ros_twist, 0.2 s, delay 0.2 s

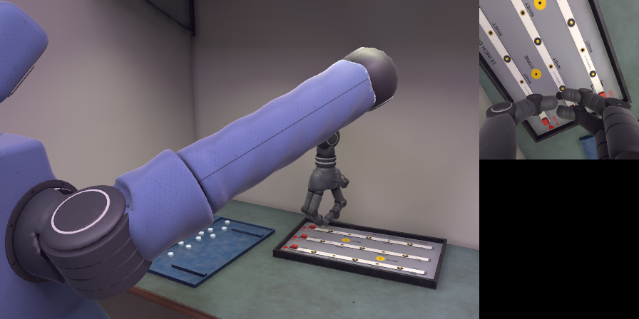R 899 -336 72, 0 0 -100, -85 53 0, 1, tips 0 -14 159, 15 13 161, -15 7 158. Base. Camera -411 -719 635, 86 44 -26, 44 -90 -3

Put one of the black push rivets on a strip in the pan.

twist: {linear: {x: -0.014, y: -0.237, z: -0.005}, angular: {x: 0.00, y: 0.00, z: 0.00}}
gripper: {position: 0.000}
thumb: {thumb_x: 0.000, thumb_y: 0.001, thumb_z: 0.005}
index: {index_x: 0.000, index_y: -0.005, index_z: -0.005}
middle: {middle_x: 0.000, middle_y: 0.000, middle_z: 0.000}
cmd_vel: {linear: {x: 0.000, y: 0.000}, angular: {z: 0.00}}
